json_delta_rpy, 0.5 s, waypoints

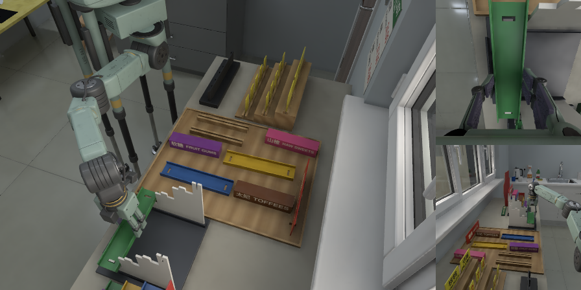R 715 -438 92, 0 4 -100, 89 45 2, 53. Base. Camera 1171 -540 897, -47 44 -76, 69 73 0

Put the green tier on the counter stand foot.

{"arm": {"position": {"x": -0.1, "y": -0.4, "z": -8.9}, "rotation": {"roll": -1.6, "pitch": -0.7, "yaw": 0.0}, "grip": 0.40}, "base": {"forward": 0.0, "left": -0.2, "turn_left": 0.0}}
